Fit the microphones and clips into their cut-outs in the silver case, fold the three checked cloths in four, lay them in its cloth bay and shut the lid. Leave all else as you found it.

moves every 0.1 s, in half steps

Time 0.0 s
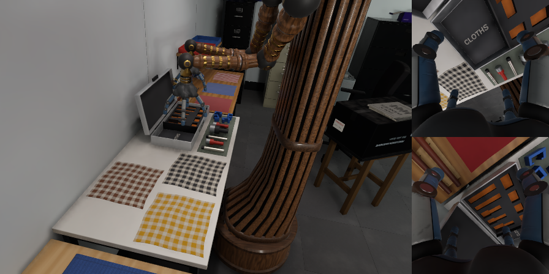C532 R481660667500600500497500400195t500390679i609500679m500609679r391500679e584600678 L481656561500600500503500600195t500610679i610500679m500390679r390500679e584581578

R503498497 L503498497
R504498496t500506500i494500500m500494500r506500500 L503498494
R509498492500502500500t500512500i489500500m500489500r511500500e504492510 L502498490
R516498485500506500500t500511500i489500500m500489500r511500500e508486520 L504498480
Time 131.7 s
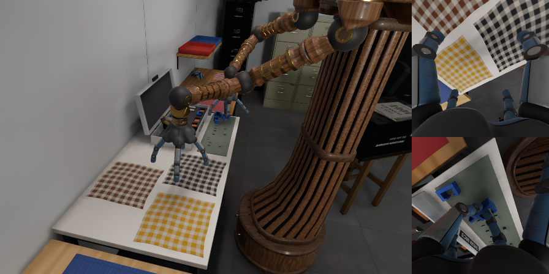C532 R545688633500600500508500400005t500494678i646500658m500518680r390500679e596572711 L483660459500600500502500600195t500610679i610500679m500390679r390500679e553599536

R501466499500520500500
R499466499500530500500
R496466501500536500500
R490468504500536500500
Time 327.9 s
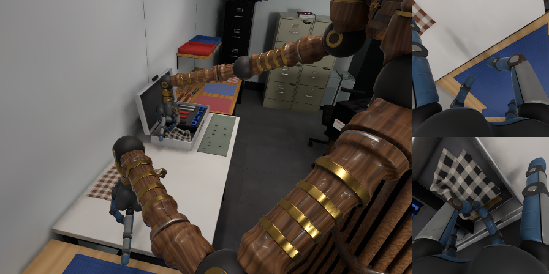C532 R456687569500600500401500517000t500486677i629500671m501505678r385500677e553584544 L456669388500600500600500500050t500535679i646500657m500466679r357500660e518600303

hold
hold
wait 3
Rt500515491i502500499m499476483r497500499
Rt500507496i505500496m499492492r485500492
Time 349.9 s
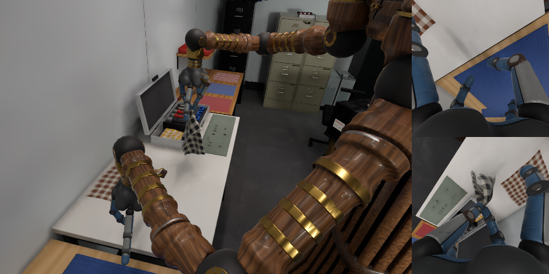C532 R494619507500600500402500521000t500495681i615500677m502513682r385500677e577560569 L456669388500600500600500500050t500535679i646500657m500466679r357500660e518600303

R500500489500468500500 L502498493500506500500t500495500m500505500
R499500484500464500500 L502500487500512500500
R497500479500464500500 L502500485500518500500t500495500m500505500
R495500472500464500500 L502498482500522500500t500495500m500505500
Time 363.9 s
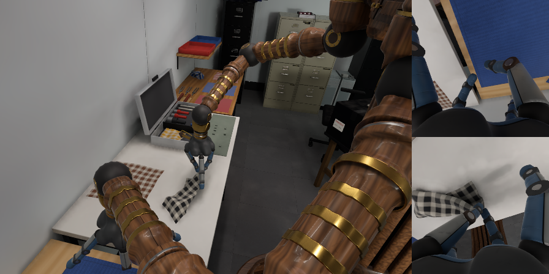C532 R504688481500600500599500514000t500497681i615500677m498515683r385500677e559571555 L455669360500600501531500405032t500526679i646500657m500474679r357500660e521581280

R528544542
R531538548
R534530551
R531520545
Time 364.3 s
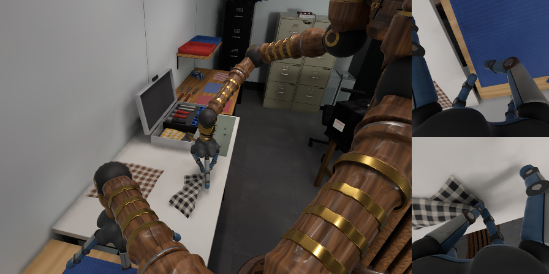C532 R511696491500600500599500514000t500497681i615500677m498515683r385500677e568573560 L455669360500600501531500405032t500526679i646500657m500474679r357500660e521581280

R527510538
R520504530
R513502520
hold
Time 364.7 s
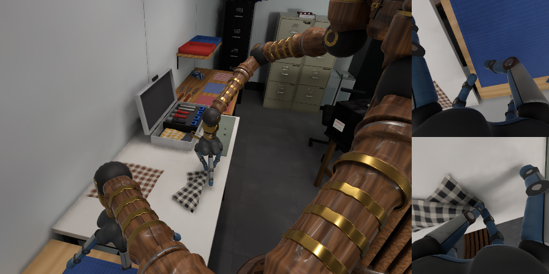C532 R514697497500600500599500514000t500497681i615500677m498515683r385500677e573572563 L455669360500600500531500405032t500526679i646500657m500474679r357500660e521581280

R503500503
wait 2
R501498499
hold
L503498500t500502500m500498500
L505500509500504500500
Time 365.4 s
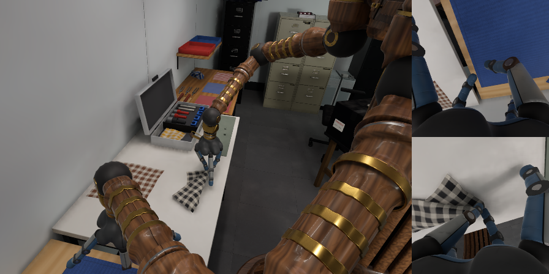C532 R514697497500600500599500514000t500497681i615500677m498515683r385500677e573572563 L455669360500600500531500405033t500526679i646500657m500474679r357500660e521581280

L508502520500508500500
L513502537500514500500
L517504553499518501500
L520506569499524501500
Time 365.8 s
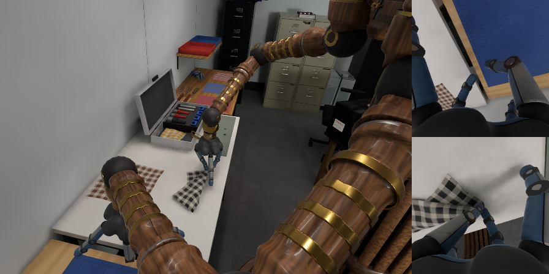C532 R514697497500600500599500514000t500497681i615500677m498515683r385500677e573572563 L457670367500600500522500402036t500528679i646500657m500472679r357500660e518581284

L523506577500530500500e462500547
L524508582500530500500e461500550
L524508582500530500500e464504555
L524508579500530500500e465504557
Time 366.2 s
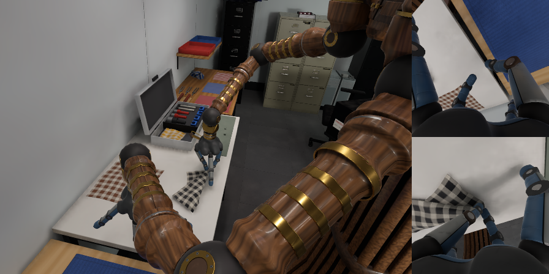C532 R514697497500600500599500514000t500497681i615500677m498515683r385500677e573572563 L462672385500600499499499400036t500528679i646500657m500472679r357500660e510582295

L524508579501530501500e467502558
L524508582501530501500
L524506582500530500500
L524506582501530499500
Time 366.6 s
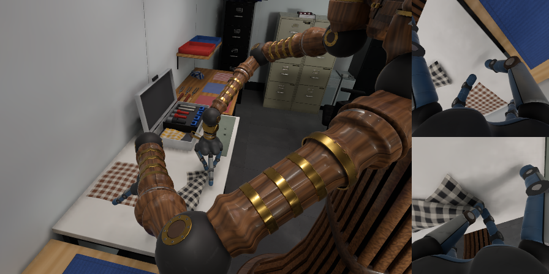C532 R514697497500600500599500514000t500497681i615500677m498515683r385500677e573572563 L467674403500600499476499403036t500528679i646500657m500472679r357500660e503582308

L524508579503530500500
L524508579501530501500e474498568
L524508579501528501500e473496574
L524508579501528501500
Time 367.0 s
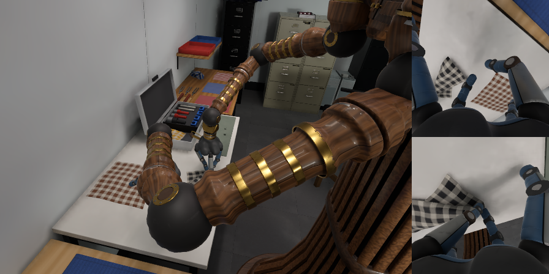C532 R514697497500600500599500514000t500497681i615500677m498515683r385500677e573572563 L472677421500600499454500411036t500528679i646500657m500472679r357500660e497582323

L524510579501530501500
L526516577500528500500
L526522574500522500500
L529528572501512501500e500512574
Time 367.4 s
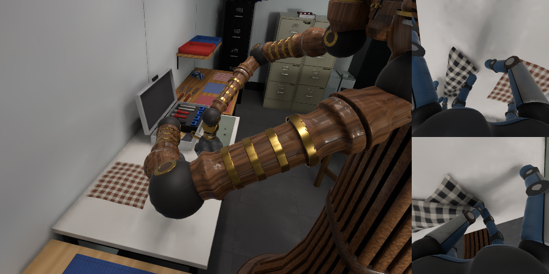C532 R514697497500600500599500514000t500497681i615500677m498515683r385500677e573572563 L477681439501600499437499423036t500528679i646500657m500472679r357500660e495584340

L527532567e505514570
L525532556e508518561
L521526546503500500500
L514518533
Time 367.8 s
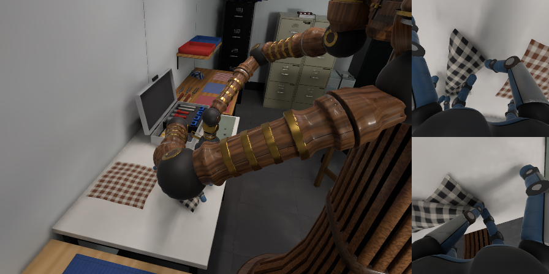C532 R514697497500600500599500514000t500497681i615500677m498515683r385500677e573572563 L482688452501600499435500424036t500528679i646500657m500472679r357500660e496587354

L509512519
L507506507
hold
hold
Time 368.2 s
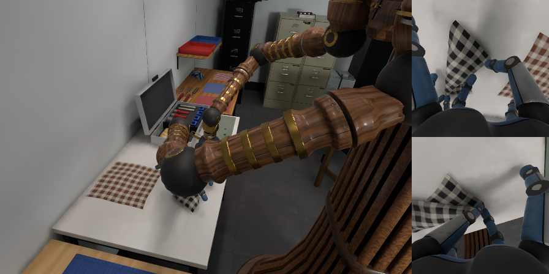C532 R514697497500600500599500514000t500497681i615500677m498515683r385500677e573572563 L484690455500600500435500424036t500528679i646500657m500472679r357500660e497588356

hold
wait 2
L502498496
hold
hold
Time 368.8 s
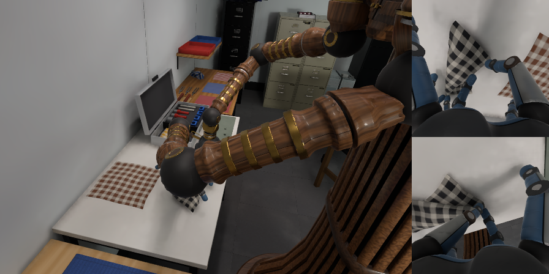C532 R514697497500600500599500514000t500497681i615500677m498515683r385500677e573572563 L484690455500600500435500424036t500528679i646500657m500472679r357500660e497588356

hold
L500504497
L501512499
L501522499
L501528499
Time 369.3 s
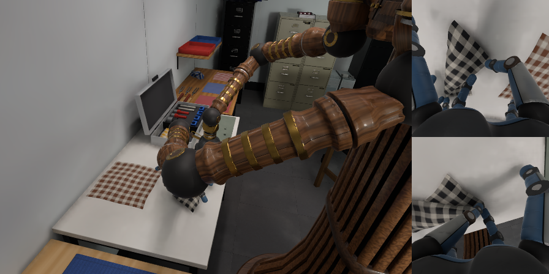C532 R514697497500600500599500514000t500497681i615500677m498515683r385500677e573572563 L484693455500600500435500424036t500528679i646500657m500472679r357500660e498590357

L501530499
L503530500
L501524499
L503514497
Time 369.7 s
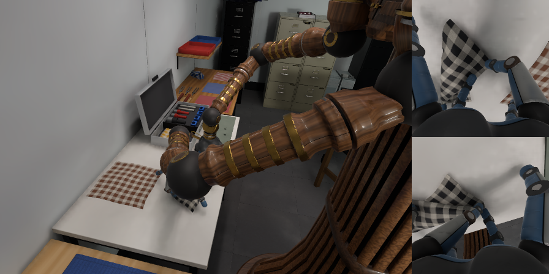C532 R514697497500600500599500514000t500497681i615500677m498515683r385500677e573572563 L484699456501600500435500424036t500528679i646500657m500472679r357500660e500593359

L500506497
hold
hold
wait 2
L503502497
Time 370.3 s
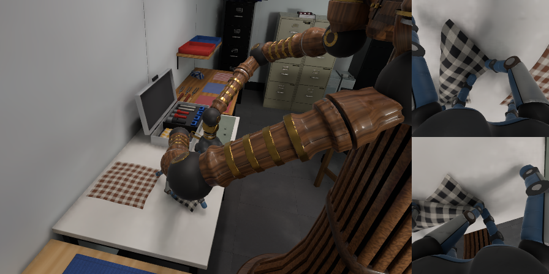C532 R514697497500600500599500514000t500497681i615500677m498515683r385500677e573572563 L483700456500600500435500424036t500528679i646500657m500472679r357500660e500593359

L503504497
L503506497
hold
hold
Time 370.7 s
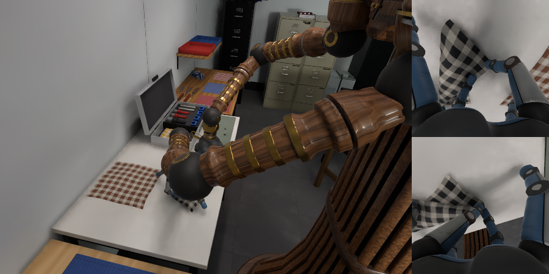C532 R514697497500600500599500514000t500497681i615500677m498515683r385500677e573572563 L483701455500600500436500424035t500527679i646500657m500473679r357500660e500594359

hold
hold
L503506497m500499500
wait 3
L504504499t500496501m500504501r497500497
L506504500t500496500
L507506502t500495500m500504500
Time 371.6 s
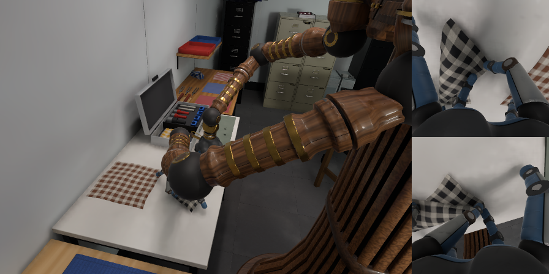C532 R514697497500600500599500514000t500497681i615500677m498515683r385500677e573572563 L484701456500600500435500424028t500523679i646500657m500476679r358500661e500594359

L508506503t500495500m500505500
L508504503m500505500
L508504503t500496500
L508506503t500496500m500505500
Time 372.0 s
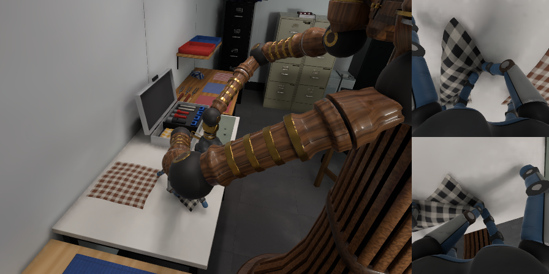C532 R514697497500600500599500514000t500497681i615500677m498515683r385500677e573572563 L485701457500600500436500424017t500518678i646500657m500481678r358500661e501594360

L508506503t500496500m500504500
L508504503t500496501m500504501
L508506503t500496501m500504501
L507506502t500496500m500504500
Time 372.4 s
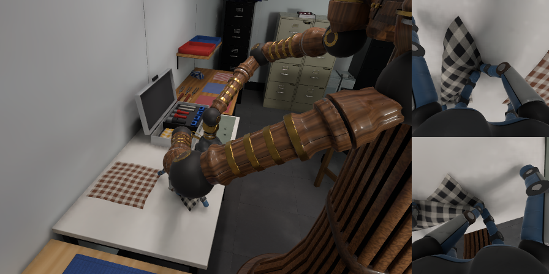C532 R514697497500600500599500514000t500497681i615500677m498515683r385500677e573572563 L485701458500600500435500424006t500512679i646500657m501487679r358500661e501594361

Lt500501500m499505500
Lm499505500
Lm499505500
Lt500495498i499500501m500505496r497500497
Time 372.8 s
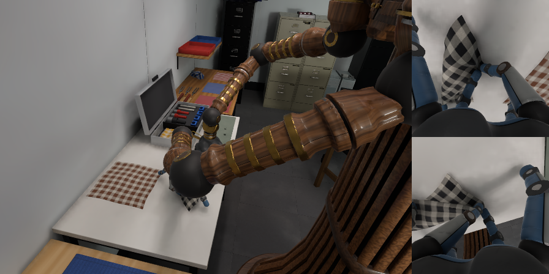C532 R514697497500600500599500514000t500497681i615500677m498515683r385500677e573572563 L486701458500600500435500424002t500513679i646500657m500492679r358500661e501594361

L502504496t500487493i493500506m500515489r500500499
Lt500480489m500524482r504500503
L503504497t500480488i492500506m500527481r506500505
Li492500506r506500504
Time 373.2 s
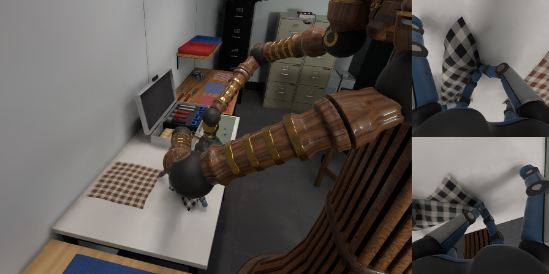C532 R514697497500600500599500514000t500497681i615500677m498515683r385500677e573572563 L485701458500600500435500424000t500510678i638500664m500491678r366500667e501594361

Li492500506r504500503
Li492500505r504500502
Li492500505r505500503
Li492500505
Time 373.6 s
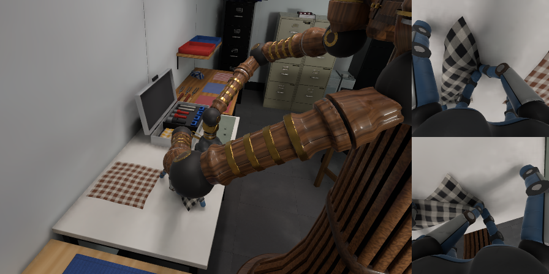C532 R514697497500600500599500514000t500497681i615500677m498515683r385500677e573572563 L485701458500600500435500424000t500510678i628500670m500491678r371500671e501594361

Li492500505r506500504
Li491500505r506500503
hold
Li495500502
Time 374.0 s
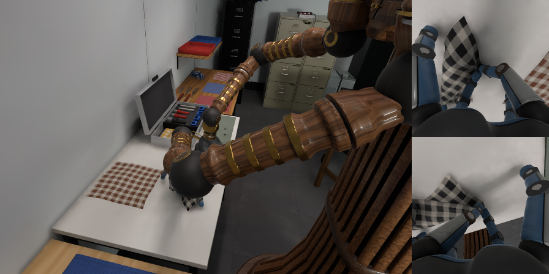C532 R514697497500600500599500514000t500497681i615500677m498515683r385500677e573572563 L485701458500600500435500424000t500510678i619500676m500491678r378500674e501594361

Li496500502r504500502
Lr505500502
Li498500501
Lr503500501
Lr502500501
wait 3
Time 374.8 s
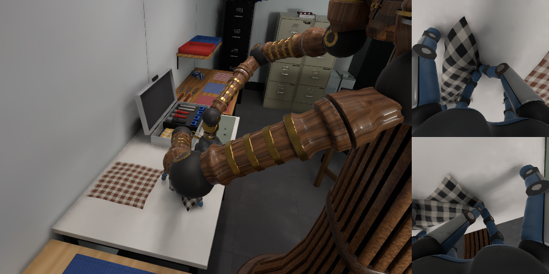C532 R514697497500600500599500514000t500497681i615500677m498515683r385500677e573572563 L485701458500600500435500424000t500510678i616500677m500491678r384500677e501594361

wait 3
R501492499 L506498497
R501486499 L506488497
R501476499 L503474497
R502468496 L503458497
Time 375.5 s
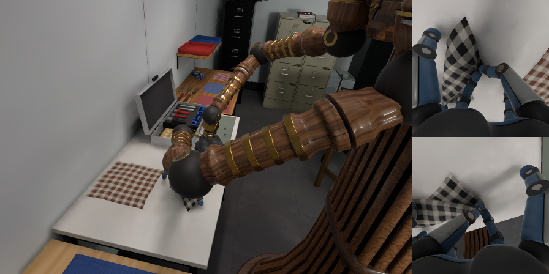C532 R514695497500600500599500514000t500497681i615500677m498515683r385500677e573570564 L486698458500600500436500424000t500510678i616500677m500491678r385500677e500593360

R503460494 L506446497500498500500
R502454496500502500500 L507440493500494500500
R502452496 L513438491500486500500e486478485
R502452496 L519440488500480500500e488480484
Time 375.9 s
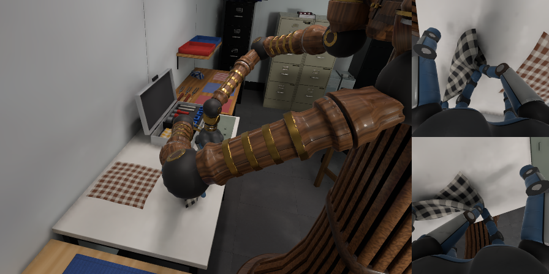C532 R514685497499600500599501513000t500497681i615500677m498515683r385500677e574564566 L488686457500600500440500420000t500510678i615500677m500491678r384500677e497589356

R501452499501502499500 L520442484500476500500
R502452496 L523444481499476499500
R500450494 L526446481499476499500
R502450496500502500500 L529448481500476500500
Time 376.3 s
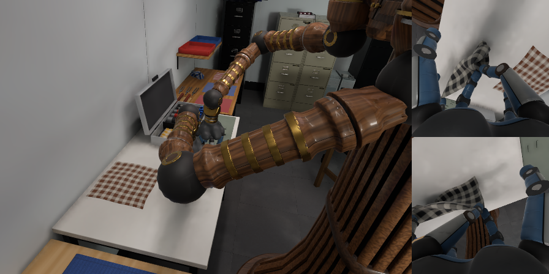C532 R514676496500600500599500513000t500497681i615500677m498515683r385500677e574558568 L491674454499600500453500411000t500510678i616500677m500491678r384500677e496587350

R502452496 L538452479500476500500
R502454496 L542456477499476499500e501500483
R502460496 L540468482499478499500e500500489
R500466494 L535478484499482499500
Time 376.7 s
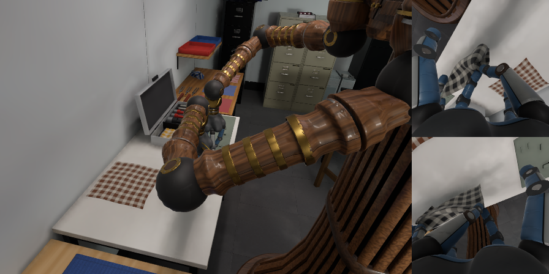C532 R514664496499600500599501512000t500497681i615500677m498515683r385500677e575552570 L500664450499600500473500404000t500510678i616500677m500491678r384500677e497588345

R500476494 L527486488499488499500
R502482496500502500500 L519490491500492500500
L510494493
R501496499
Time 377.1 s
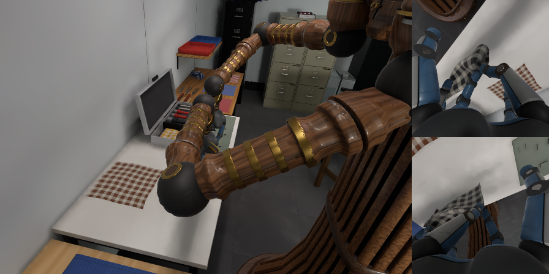C532 R514661495499600500599501511000t500497681i615500677m498515683r385500677e575550570 L505662448499600500479500402000t500510678i616500677m500491678r385500677e497589344

hold
hold
hold
hold
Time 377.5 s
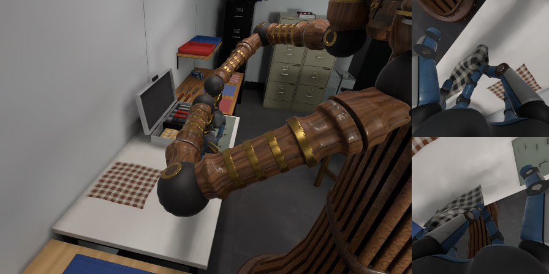C532 R514661496500600500599500511000t500497681i615500677m498515683r385500677e575550570 L504662448499600500479500402000t500510678i616500677m500491678r385500677e497589344

hold
hold
hold
hold
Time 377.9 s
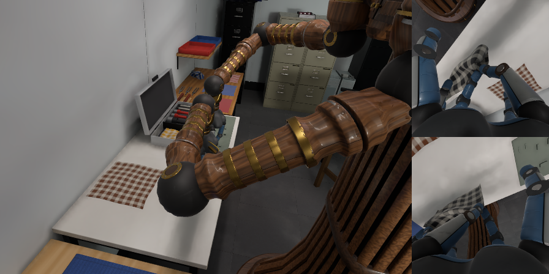C532 R514661496500600500599500511000t500497681i615500677m498515683r385500677e575550570 L505662448499600500479500402000t500510678i616500677m500491678r385500677e497589344

hold
hold
hold
hold
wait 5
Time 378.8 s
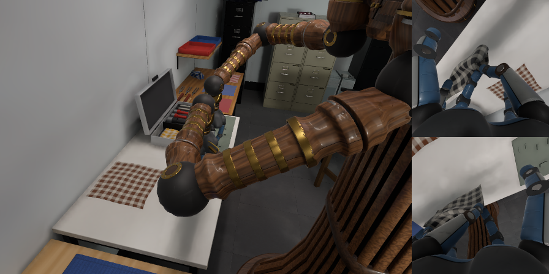C532 R514661496500600500599500511000t500497681i615500677m498515683r385500677e575550570 L504662448499600500479500402000t500510678i616500677m500491678r385500677e497589344

hold
hold
hold
hold
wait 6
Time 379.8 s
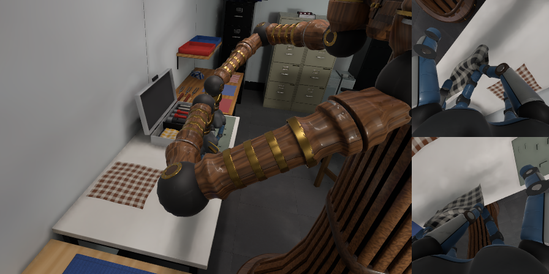C532 R514661496500600500599500511000t500497681i615500677m498515683r385500677e575550570 L504662448499600500479500402000t500510678i616500677m500491678r385500677e497589344

hold
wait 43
R510498496500500497500 L510498496500500497500
R521500494502500496500 L521498494499500496500
R534500490502500493500 L534498490497500494500
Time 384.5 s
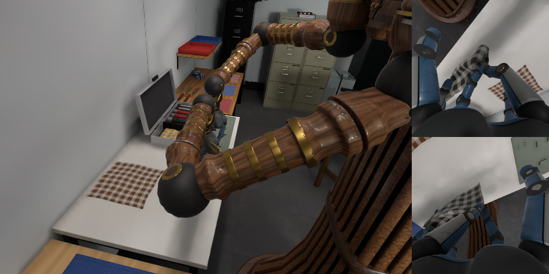C532 R516661495501600501599499511000t500497681i615500677m498515683r385500677e575550570 L506661448501600500479500402000t500510678i616500677m500491678r384500677e498589344

R546500487502500490500 L547500489499500493500
R559500484502498487500 L558500486499500490500
R569500483500498486500 L568500485499500487500e510516499
R571500483502500485500 L571500483498500486500
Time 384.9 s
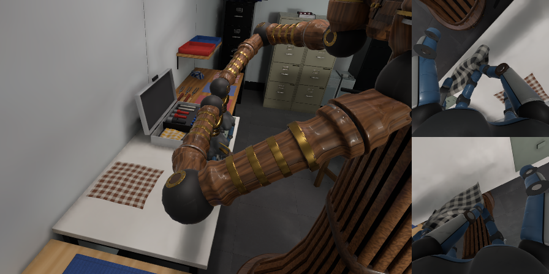C532 R529661492510599501599490511000t500497681i615500677m498515683r385500677e575550570 L519662445508600499479501402000t500510678i615500677m500491678r385500677e500593342

R571502486502500485500 L573500481496500487500
R571508483500500486500 L570506484498500489500
R567516484500500489500 L566516485497500491500
R547536489502500493500 L547538489497500494500
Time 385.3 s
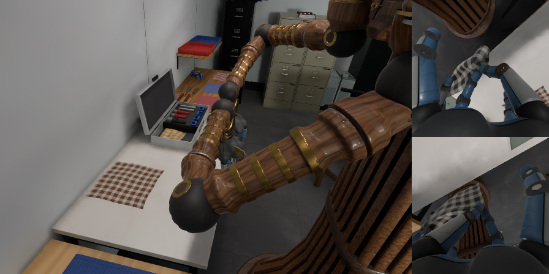C532 R544663489519598502597480511000t500497681i615500677m498515683r385500677e577552571 L534663442516599497480500402000t500510678i616500677m500491678r385500677e504599342

R526558492 L524558494
R512570495 L507568496e516520496
R503572497 L502572496e514516498
R501572499 L502572496
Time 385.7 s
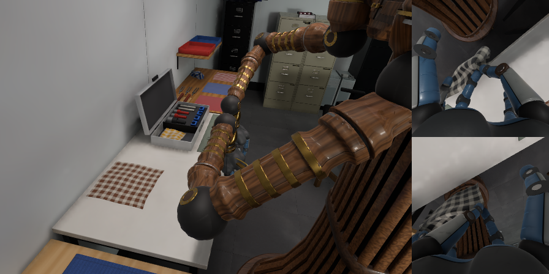C532 R548678489521598502597479511000t500497681i615500677m498515683r385500677e577562568 L537678441517598496479499402000t500510678i616500677m500491678r385500677e508603341

R499568499 L500568497
R483560502 L483560502
R464550506 L467550506
R456530506 L456530508
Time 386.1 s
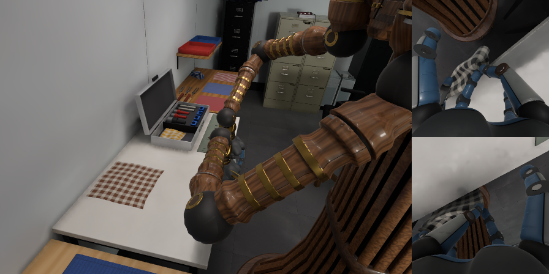C532 R544692490521598502597479511000t500497681i615500677m498515683r385500677e574570564 L534692442518598496479499402000t500510678i616500677m500491678r385500677e511607342

R454512507 L454512507
R466502504 L463502504
R477500502 L477500502
R486500502 L487500501503500503500
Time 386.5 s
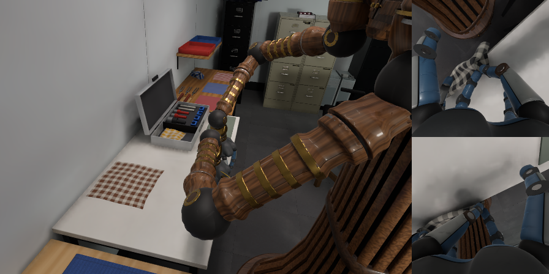C532 R535694491521598502597479511000t500497681i615500677m498515683r385500677e571570562 L525694444518598496479500402000t500510678i616500677m500491678r385500677e510606344

R487500501500500500500 L489500502501500504500
R479502501 L480502502501500507500e490490507
R469504505500500497500 L470506503503500509500
R460504507 L462506506502500511500
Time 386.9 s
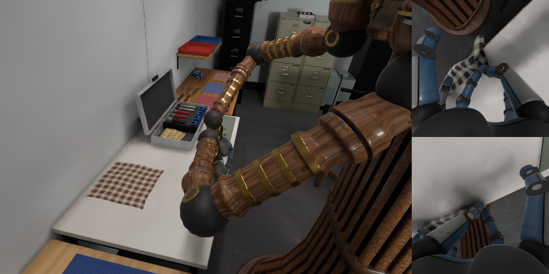C532 R530695492522597502597478511000t500497681i615500677m498515683r385500677e568571561 L520695445513599497479500402000t500510678i616500677m500491678r385500677e508605344

R453504508501500499500 L454506507502500514500
R452504507502500496500 L453506508504500516500
R452504507 L453506508505500514500
R452504510501500499500 L454504507504500510500
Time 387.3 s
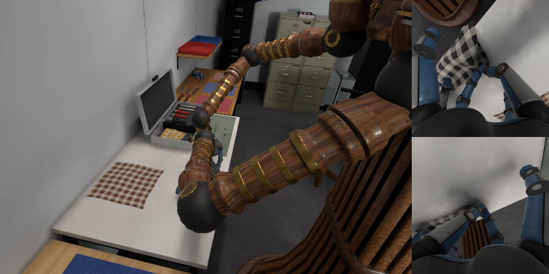C532 R520696494525597503596475511000t500497681i615500677m498515683r385500677e562572557 L509697447503600499479500402000t500510678i616500677m500491678r385500677e507603346

R450502508501500499500 L453504508503500506500e490486515
R452502507500500497500 L452504510
R450502508500500497500 L452502510
R452500510 L453500508
